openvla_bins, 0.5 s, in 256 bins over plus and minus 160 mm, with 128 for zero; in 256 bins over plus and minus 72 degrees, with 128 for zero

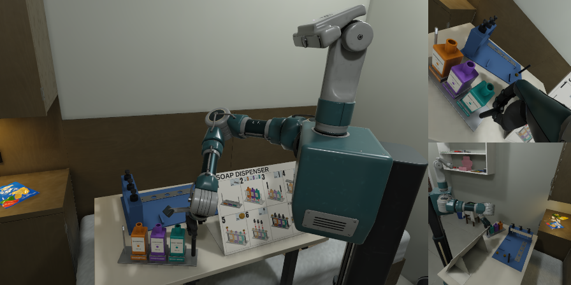R -73 314 938, -1 92 38, -27 -37 89, 6, tips 15 33 124, 24 52 125, 6 56 125, -10 43 56, -22 42 51. Base. Camera 741, 5 -93 -36

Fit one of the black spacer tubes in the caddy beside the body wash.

127 132 130 128 128 128 0 128 128 128 128 128 128 128 128 128 128 128 128 128 128 128 128 128 128
